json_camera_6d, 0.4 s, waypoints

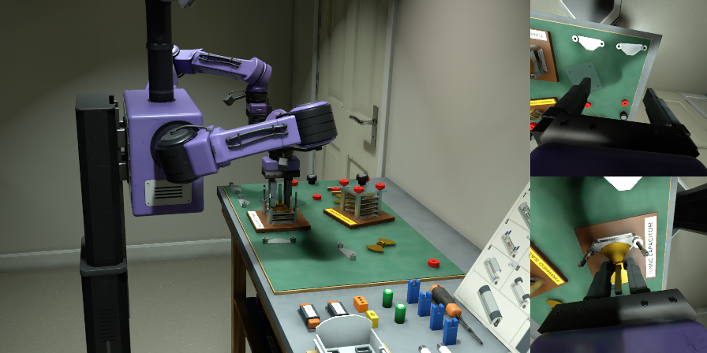R 40 67 1774, -2 95 30, -98 5 -21, 30. L -28 -109 1990, -2 95 30, -18 -30 94, 94. Base. Camera 673, 2 -95 -30
{"right": {"position": [0.040, 0.067, 1.774], "rotation": [0.219, 0.296, -0.930, -0.976, 0.049, -0.214], "gripper": 0.030}, "left": {"position": [-0.028, -0.109, 1.990], "rotation": [-0.983, 0.039, -0.179, -0.183, -0.296, 0.938], "gripper": 0.094}, "base": [0.000, 0.000, 0.000]}

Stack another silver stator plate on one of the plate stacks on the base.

{"right": {"position": [0.041, 0.043, 1.767], "rotation": [0.214, 0.296, -0.931, -0.977, 0.047, -0.209], "gripper": 0.030}, "left": {"position": [-0.028, -0.109, 1.991], "rotation": [-0.983, 0.039, -0.179, -0.183, -0.296, 0.938], "gripper": 0.094}, "base": [0.000, 0.000, 0.000]}
